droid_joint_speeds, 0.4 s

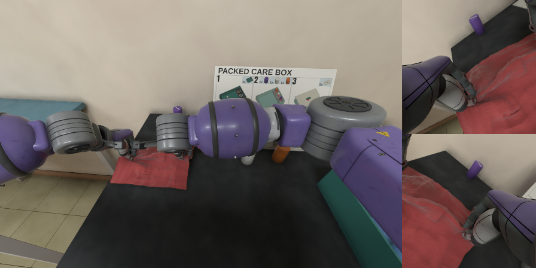R joints 115 13 -96 104 44 -88 96, 510 67 53, 0 0 -100, 100 -2 0, 0, tips 15 40 123, 20 53 125, 4 52 124, -12 49 122. L joints 113 68 -95 122 47 -62 65, 510 240 53, 0 1 -100, -100 2 0, 0, tips 17 -40 123, 22 -54 126, 4 -53 124, -13 -49 122. Torso joints 357. Base. Head 0 42. Camera 190 0 442, 74 0 -67, 0 -100 0

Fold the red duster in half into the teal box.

[0.04, 0.00, 0.02, 0.02, 0.04, -0.02, 0.00, 1.00, 0.000, 0.000, 0.000, 0.000, 0.000, 0.000, 0.000, 0.000, 0.000, 0.000, -0.002, 0.000, 0.03, 0.01, 0.02, 0.02, 0.04, -0.03, -0.02, 1.00, 0.000, 0.000, 0.000, 0.000, 0.000, 0.000, 0.000, 0.000, 0.000, 0.000, 0.000, 0.000, 0.000, 0.000, 0.000, 0.000, 0.00, 0.00]
